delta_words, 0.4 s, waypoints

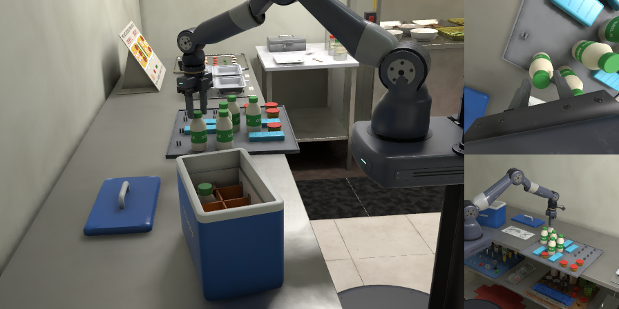R -129 497 1508, 1 100 0, 68 0 73, 44. Base. Camera 629, -2 39 92, 100 4 0

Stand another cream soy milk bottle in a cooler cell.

R down 1 tipaway 0 close 17 B500500500
